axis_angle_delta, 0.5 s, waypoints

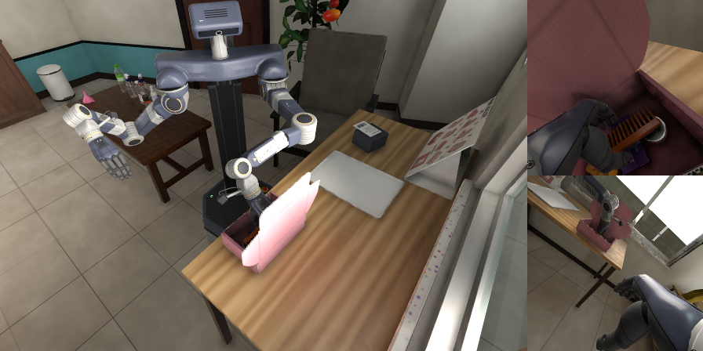R 351 -420 932, 13 11 -98, 76 63 17, 84, tips 15 -3 124, 21 96 126, 4 96 125, -12 98 122, -27 97 106. L 635 76 832, 0 0 -100, -78 -63 0, 55, tips 15 -11 124, 21 -81 125, 5 -81 126, -13 -81 122, -28 -83 109. Base. Camera 1174 13 1621, -71 9 -70, 15 99 -2

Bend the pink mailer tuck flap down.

right position: 0.0 0.0 0.0; gripper: 8.3; thumb: -0.1 0.0 0.0; index: 0.0 0.0 0.0; middle: 0.1 -0.1 0.0; ring: 0.0 0.0 0.0; little: 0.0 0.0 0.0
left position: 0.0 0.0 0.9; rotation: -0.93 -0.09 -0.36 0.2; gripper: 5.4; thumb: 0.0 -0.1 0.0; index: 0.0 -0.1 0.0; middle: 0.0 -0.1 0.0; ring: 0.0 -0.1 0.0; little: 0.0 -0.1 0.0
base: 0.0 0.0 0.0
